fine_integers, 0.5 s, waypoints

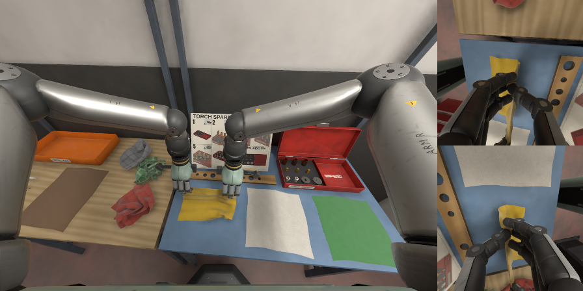R 419 -47 124, -17 2 -99, -98 9 17, 0, tips 0 -8 145, 23 -3 144, 0 9 148, -23 1 145. L 437 137 123, -17 3 -98, 98 -9 -17, 0, tips 0 5 144, 23 2 145, 0 -11 149, -23 -1 145. Base. Head 0 45. Camera 137 1 672, 70 0 -71, 0 -100 0
41863,-4741,12364,20368,-22294,-1947,0,0,-779,14490,2303,-260,14448,0,938,14793,-2303,129,14505,43651,13695,12268,-22156,-20232,1664,0,0,542,14433,2303,207,14474,0,-1070,14901,-2303,-116,14466,0,0,0,2,7854

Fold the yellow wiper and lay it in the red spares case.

44980,-4984,9677,20393,-22319,-1725,0,0,-43,14180,2303,-302,14464,0,69,14458,-2303,38,14405,46752,13494,9560,-22274,-20333,1450,0,0,-95,14149,2303,201,14471,0,49,14436,-2303,-40,14431,0,2,-5,2,7852
